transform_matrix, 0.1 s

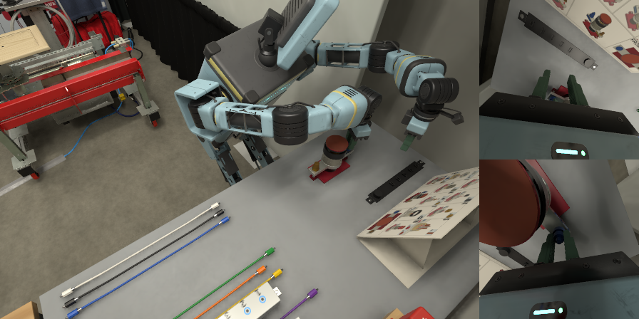R 460 107 85, 0 0 -100, -81 59 0, 18. L 622 144 180, 0 0 -100, 16 -99 0, 35. Base. Camera 718 -681 884, -48 43 -77, 70 72 -4
right matrix: -0.592 -0.806 -0.001 0.460 -0.806 0.592 0.003 0.107 -0.002 0.003 -1.000 0.085; gripper: 0.018
left matrix: 0.987 0.163 0.004 0.622 0.163 -0.987 0.005 0.144 0.005 -0.004 -1.000 0.180; gripper: 0.035
base: 0.000 0.000 0.000

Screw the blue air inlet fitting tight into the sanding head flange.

right matrix: -0.889 -0.458 0.000 0.459 -0.458 0.889 0.003 0.106 -0.002 0.003 -1.000 0.086; gripper: 0.000
left matrix: 0.987 0.163 0.005 0.622 0.163 -0.987 0.005 0.144 0.005 -0.004 -1.000 0.180
